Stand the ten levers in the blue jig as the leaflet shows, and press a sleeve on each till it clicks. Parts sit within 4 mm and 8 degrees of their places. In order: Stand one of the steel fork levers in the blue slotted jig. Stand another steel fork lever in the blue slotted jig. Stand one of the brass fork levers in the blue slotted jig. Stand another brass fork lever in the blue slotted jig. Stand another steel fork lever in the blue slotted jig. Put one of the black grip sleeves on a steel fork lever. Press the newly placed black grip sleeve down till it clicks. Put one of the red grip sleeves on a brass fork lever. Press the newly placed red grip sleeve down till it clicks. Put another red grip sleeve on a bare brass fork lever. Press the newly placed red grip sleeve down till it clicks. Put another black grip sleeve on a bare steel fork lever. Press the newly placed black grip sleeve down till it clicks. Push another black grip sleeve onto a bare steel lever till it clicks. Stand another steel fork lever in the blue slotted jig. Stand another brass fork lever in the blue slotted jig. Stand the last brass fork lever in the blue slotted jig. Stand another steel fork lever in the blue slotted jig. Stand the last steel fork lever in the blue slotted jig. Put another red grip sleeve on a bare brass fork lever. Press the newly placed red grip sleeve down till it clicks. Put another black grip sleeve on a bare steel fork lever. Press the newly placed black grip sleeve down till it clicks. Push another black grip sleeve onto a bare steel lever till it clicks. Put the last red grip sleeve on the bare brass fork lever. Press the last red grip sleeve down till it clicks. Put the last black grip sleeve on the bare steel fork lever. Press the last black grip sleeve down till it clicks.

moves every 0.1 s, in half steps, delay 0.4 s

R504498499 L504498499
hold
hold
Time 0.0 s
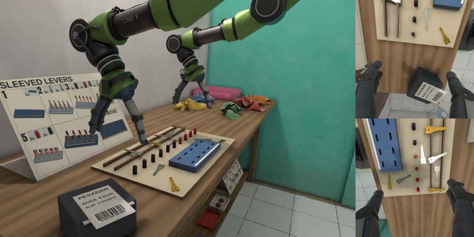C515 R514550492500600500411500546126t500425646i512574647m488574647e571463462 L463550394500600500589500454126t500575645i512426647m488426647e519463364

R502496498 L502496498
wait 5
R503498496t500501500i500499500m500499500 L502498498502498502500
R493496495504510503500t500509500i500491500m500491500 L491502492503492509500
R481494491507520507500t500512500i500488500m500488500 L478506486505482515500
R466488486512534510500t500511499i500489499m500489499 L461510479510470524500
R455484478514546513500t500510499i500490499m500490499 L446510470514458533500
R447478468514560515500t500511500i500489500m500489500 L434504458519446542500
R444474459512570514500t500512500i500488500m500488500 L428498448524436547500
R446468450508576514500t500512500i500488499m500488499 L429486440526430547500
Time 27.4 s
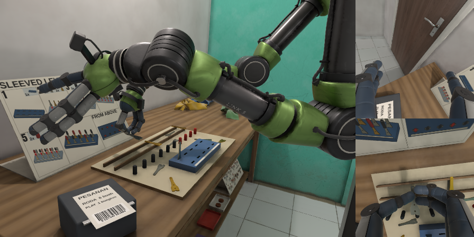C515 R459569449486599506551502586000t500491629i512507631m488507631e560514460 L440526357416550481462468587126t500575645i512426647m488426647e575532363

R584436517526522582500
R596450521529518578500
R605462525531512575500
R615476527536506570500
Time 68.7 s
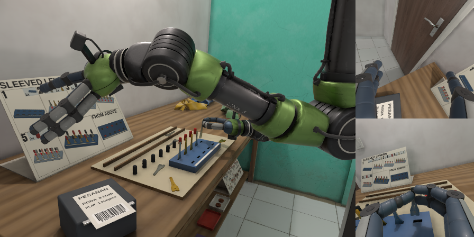C515 R524565475409502542541514590000t500491629i512507631m488506632e655524450 L440526357416550481462468587126t500575645i512426647m488426647e574532363

R500514500
R500510502
R499506504502500500500
R501504504504500499500
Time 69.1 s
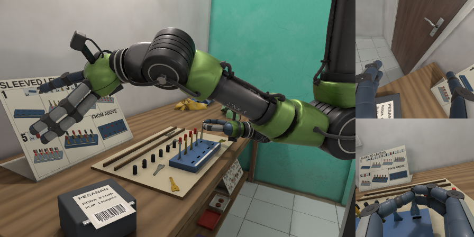C515 R525567474410503543543513589000t500491629i512507631m488506632e656524451 L440526357416550481462468587126t500575645i512426647m488426647e574532363

R500504500509500496500
R499506494514500492500
R498508489518500489500
R496510489520500489500
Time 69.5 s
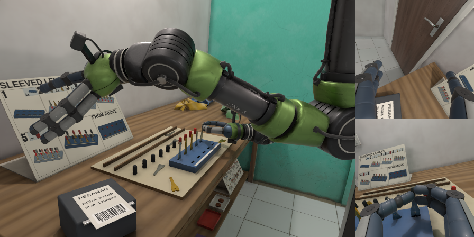C515 R525569475410503543543512589000t500491629i512507631m488507632e655525451 L440526357416550481462468587126t500575645i512426647m488426647e574532363

R497512491516500493500
R499514496509500496500
R500512498505500497500
R500510498
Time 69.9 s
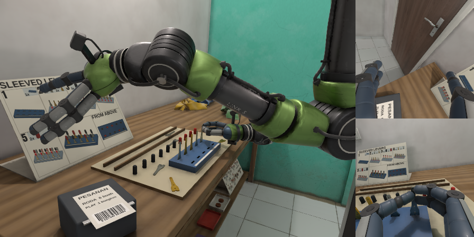C515 R524570474410503543544504590000t500491629i512507631m488506632e655525452 L440526357416550481462468587126t500575645i512426647m488426647e574532363

hold
hold
hold
Rt500504498m500497498
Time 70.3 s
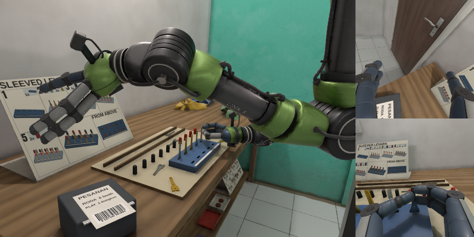C515 R524572473410504544544497590000t500491629i512507631m488506632e654525453 L440526357416550481462468587126t500575645i512426647m488426647e574532363

Rt500501499i500499499m500499499
Rt500499500i500501500m500501500
Rt500498500i500503500m500502500
Rt500496500i500504500m500504500
Rt500491500i500510500m500511499
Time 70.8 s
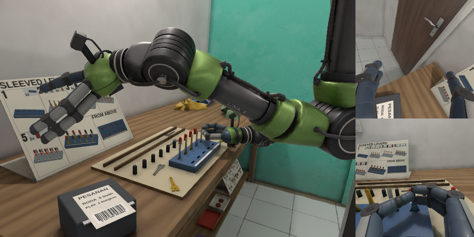C515 R524573473410504544544497590000t500491629i512507631m488507632e654525453 L440526357416550481462468587126t500575645i512426647m488426647e575532363

Rt500493500i500508500
hold
hold
Rm500501500
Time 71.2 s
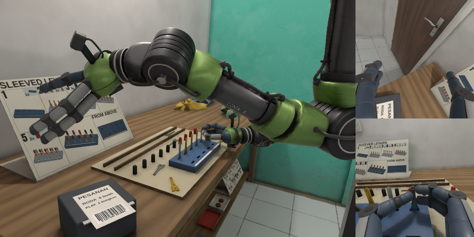C515 R524573473410504544544497590005t500488629i512510630m488509632e654525453 L440526357416550481462468587126t500575645i512426647m488426647e574532363

R502498498
R509490496
R518480491
R527470487
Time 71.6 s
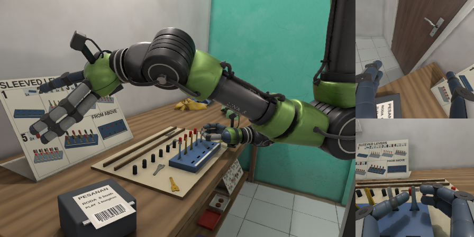C515 R524573473410504544544497590019t500482629i512517631m488518631e654525453 L440526357416550481462468587126t500575645i512426647m488426647e574532363

R529464485
R524468488
R516476493
R509484496
R504490499
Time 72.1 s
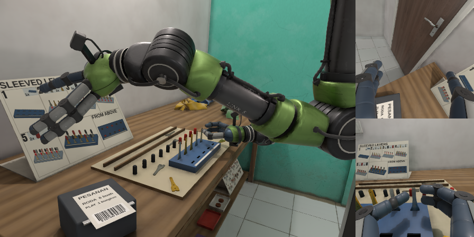C515 R526570472410504544544497590019t500482629i512517631m488518631e657524454 L440526357416550481462468587126t500575645i512426647m488426647e574532363

hold
hold
hold
Rt500499501
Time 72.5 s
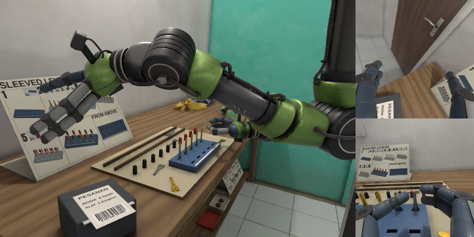C515 R529566470410504544543497590019t500482629i512517631m488518631e662521455 L440526357416550481462468587126t500575645i512426647m488426647e574532363

Rt500493507i500507506m500506506
Rt500475516i500524515m500523515
Rt500457516i500543516m500543516
Rt500456509i500547509m500547508
Rt500472501i500532501
Rt500485498i500515498m500515498
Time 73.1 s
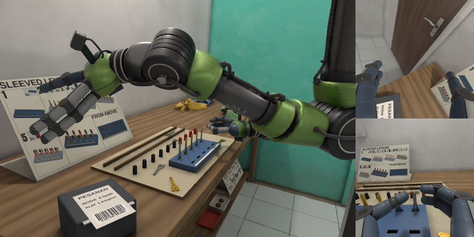C515 R529565470410504544544497590022t500479631i512519632m488519633e662521455 L440526357416550481462468587126t500575645i512426647m488426647e574532363

Rt500493498
Ri500502499
R500498498t500504500i500497500m500496500
R498488498495498503500t500512500i500489500m500488500
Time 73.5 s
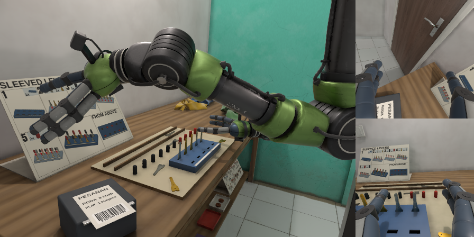C515 R529565470410504544544497590120t500432647i512569648m488569648e662521455 L440526357416550481462468587126t500575645i512426647m488426647e574532363

R494474497491496504500t500512500i500489500
R485458493482492507500t500510499i500490499m500490499
R474448485474486508500t500511499i500490499m500490499
R461444479466478506500t500511500i500489500m500489500
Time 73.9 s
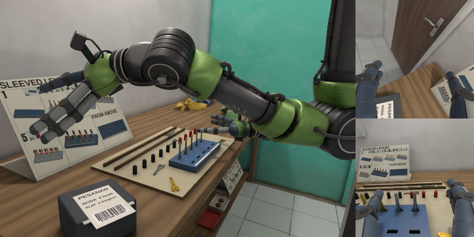C515 R529565470410504544544497590126t500426646i512572647m488572647e662521455 L440526357416550481462468587126t500575645i512426647m488426647e574532363

R450446473463472501500t500512500i500488500m500488500
R445454470461466493500t500512500i500488500m500488500
R441464467462464485500t500512500i500488500m500488500
R439474467466462476500t500512500i500488500m500488500
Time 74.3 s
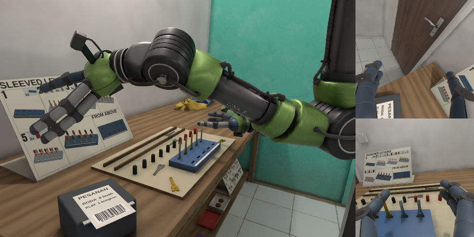C515 R527560469408504540540506591099t500442645i512558647m488557647e662521454 L440526357416550481462468587126t500575645i512426647m488426647e574532363

R439482467469462468500t500512500i500488500m500488500
R439490469475464459500t500512500i500488500m500488500
R441496469480468452500t500512500i500488500m500488500
R441500469484472444500t500512500i500488500m500488500
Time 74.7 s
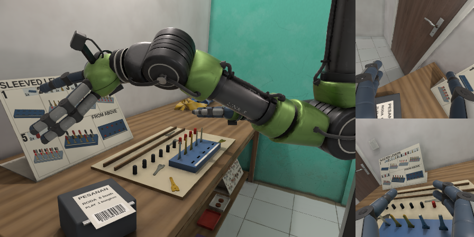C515 R518552464403513522524526594069t500457645i512543647m488543647e656524450 L440526357416550481462468587126t500575645i512426647m488426647e574532363

R441504469489478439500t500502500i500499500m500499500
R443510469492486433500t500505499i500496499m500496499
R444518472494494430500t500504500i500496500m500496500
R446526472497502426500i500495500
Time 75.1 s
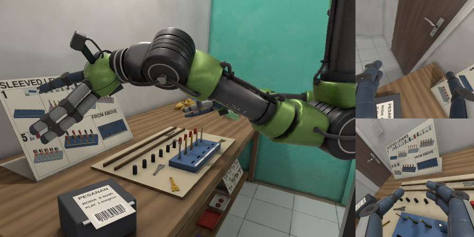C515 R507550457406534498511537592040t500472646i512529647m488529647e644529451 L440526357416550481462468587126t500575645i512426647m488426647e574532363

R448532472500510423500i500496500m500496500
R452540473502518421500t500503499
R456546476504526419500t500501500i500498500
R463550479506530424500
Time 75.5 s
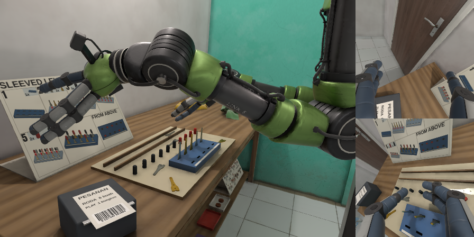C515 R498553452425564486515537592027t500479645i512522646m488522646e626532457 L440526357416550481462468587126t500575645i512426647m488426647e574532363

R471550482506530432500t500499500
R480546486506528444500t500499500
R487540492506524456500
R495534495505516470500
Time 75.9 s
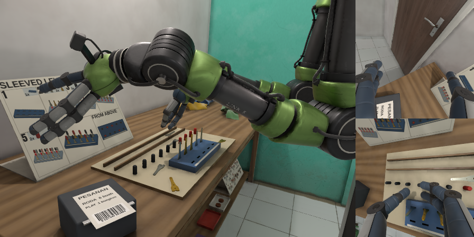C515 R490560448459591491536525590020t500482645i512519646m488519647e603532460 L440526357416550481462468587126t500575645i512426647m488426647e575532363

R498528498503508482500
R502518500
R502508500
hold
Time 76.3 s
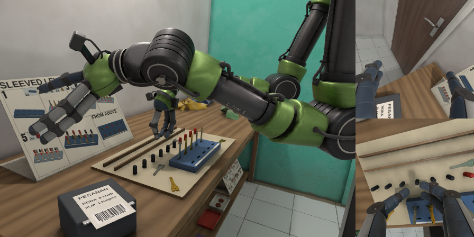C515 R486569446492600499556506583020t500481645i512518647m488519646e586528460 L440526357416550481462468587126t500575645i512426647m488426647e575532363

R502500500500500500500
hold
hold
R502514500
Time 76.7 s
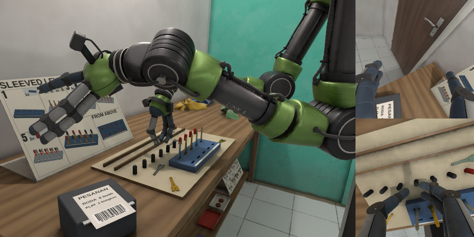C515 R486573445500600500559500581020t500481645i512518647m488519646e582526459 L440526357416550481462468587126t500575645i512426647m488426647e575532363

R502528500
R502538502
R502538502
R502530502
R502524500
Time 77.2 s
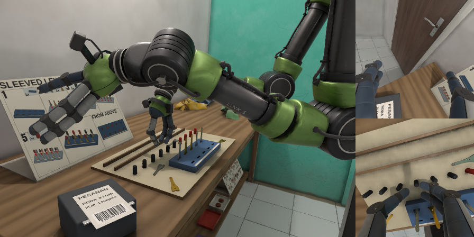C515 R486574445500600500559500581020t500481645i512518647m488519646e582526459 L440526357416550481462468587126t500575645i512426647m488426647e575532363

R502516500
hold
hold
R502500500
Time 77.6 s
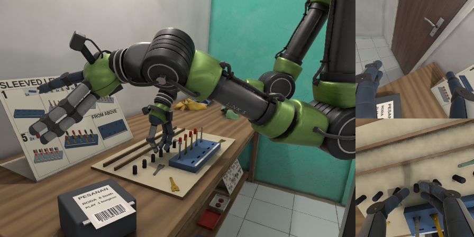C515 R486580446500600500559500581020t500481645i512518647m488519646e582526459 L440526357416550481462468587126t500575645i512426647m488426647e575532363

hold
hold
Rt500505500i500495500m500495500
hold
Rt500505500i500495500m500495500
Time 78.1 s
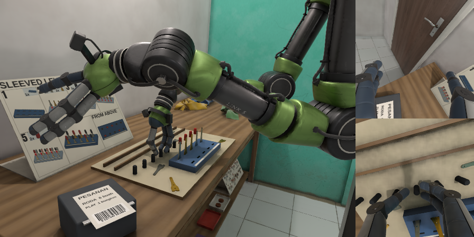C515 R485582446500600500559500581020t500481645i512518647m488519646e582526459 L440526357416550481462468587126t500575645i512426647m488426647e575532363

Rt500505500i500495500m500495500
Rt500505500i500495500m500495500
Rt500505500i500495500m500495500
Rt500502500i500495500m500495500
Rt500502499i500498499m500498499
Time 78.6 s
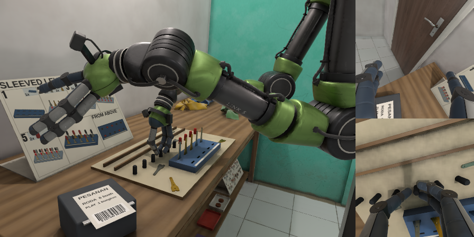C515 R486582446500600500559500581010t500486645i512513647m488514647e582526459 L440526357416550481462468587126t500575645i512426647m488426647e575532363

Rt500505497i500497498m500496498
Rt500506497
R502496500t500506498i500496499m500495498
R502490500i500497499
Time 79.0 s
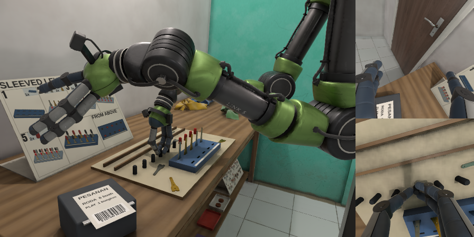C515 R486582446500600500559500581003t500489646i512509647m488510647e583526459 L440526357416550481462468587126t500575645i512426647m488426647e575532363

R504482501
R504470499
R507450495
R514422488
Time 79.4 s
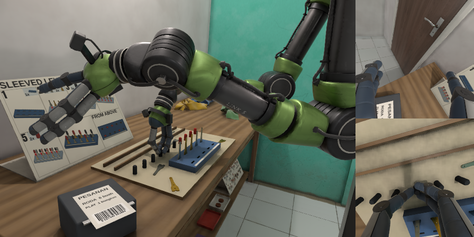C515 R486582446500600500559500581001t500491645i512508646m488510647e582526459 L440526357416550481462468587126t500575645i512426647m488426647e575532363

R526396478
R543376465
R556376457
R567392455
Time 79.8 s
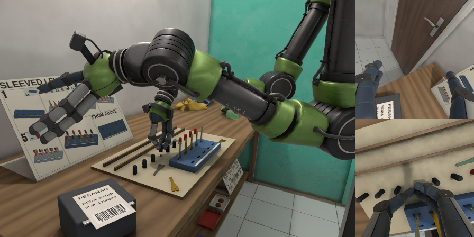C515 R486576445500600500559500581001t500491645i512507646m488510647e583526459 L440526357416550481462468587126t500575645i512426647m488426647e575532363

R566422459
R556456470
R543486477
R529502487
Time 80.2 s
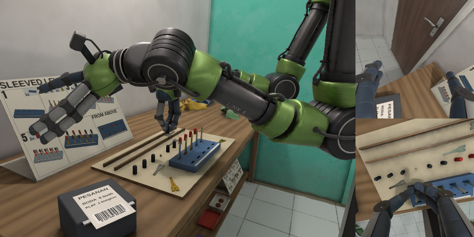C515 R492557439499600500559500581000t500491645i512507646m488510647e585527458 L440526357416550481462468587126t500575645i512426647m488426647e575532363

R518510491m500494497
R511512496
R506514499
R504514501
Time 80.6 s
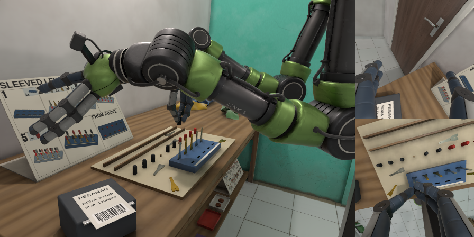C515 R501550434499600500559500581000t500491645i512507646m488510647e590529456 L440526357416550481462468587126t500575645i512426647m488426647e575532363

R504510501
hold
hold
R502500500
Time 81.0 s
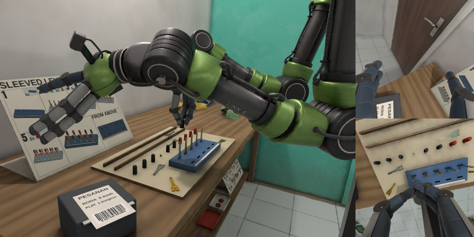C515 R503552434500600500559500581000t500491645i512507646m488510646e592529456 L440526357416550481462468587126t500575645i512426647m488426647e575532363

R502500500
hold
R502502500
R498512498
R497526493
R496536491
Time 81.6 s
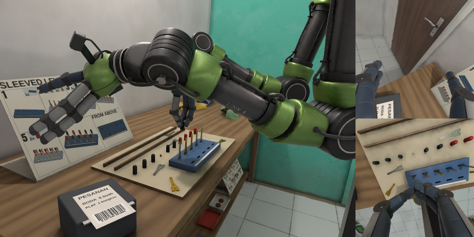C515 R503553434500600500559500581000t500491645i512507646m488510646e593530456 L440526357416550481462468587126t500575645i512426647m488426647e575532363

R496540491
R499536496
R500528498
R502520498
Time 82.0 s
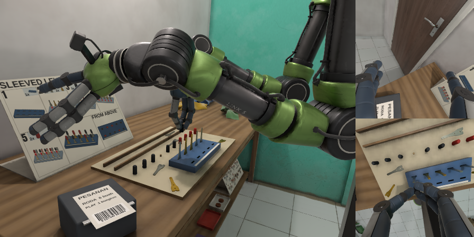C515 R502556433500600500559500581000t500491645i512507646m488510646e593530456 L440526357416550481462468587126t500575645i512426647m488426647e575532363

R502516500i500499500
R502518500
R502520500
R502522500
